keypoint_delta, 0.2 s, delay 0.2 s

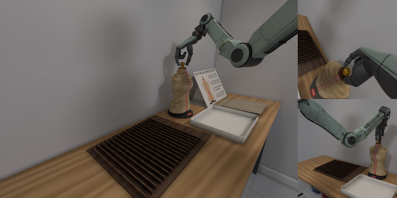R 220 62 912, 0 100 0, -96 0 28, 15, tips 8 33 148, 32 82 150, 9 53 90, -13 50 80. Camera 416, -1 31 95, 100 2 0

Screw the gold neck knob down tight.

R500500500485500504514500495t497514499i504487499m500500500r500500499
